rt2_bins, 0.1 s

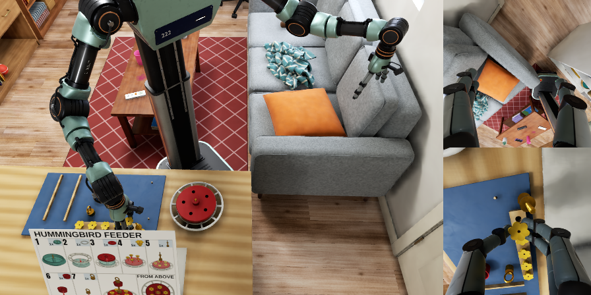R 406 -492 73, 1 0 -100, 68 -73 1, 13, tips 0 -15 144, 12 15 146, -12 14 146. L 599 488 274, 0 0 -100, 0 -100 0, 126, tips 0 75 145, 12 -74 147, -12 -74 147. Base. Camera 981 -487 1111, -48 35 -80, 61 79 -3

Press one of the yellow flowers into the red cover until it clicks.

0 124 136 144 128 128 128 255 128 128 128 128 128 128 128 128 128 128 128 128 128 128 128 0 128 128 128 128 128 128 128 128 128 128 128 128
